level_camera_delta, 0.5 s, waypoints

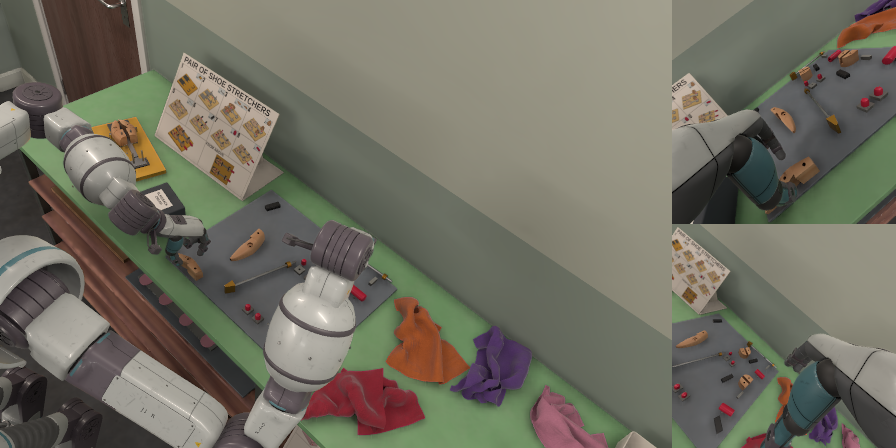R 136 943 709, 0 100 0, 46 0 89, 119, tips 21 -14 152, 30 130 154, 6 130 155. L -243 1242 964, 1 100 1, -79 1 -62, 25, tips 21 -27 153, 22 -90 155, 9 -54 93. Base. Camera 1303, 9 74 67, 99 -13 0

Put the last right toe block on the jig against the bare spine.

R500500500 L500524500500500500496t501494499i500505500m500500499 B500500500
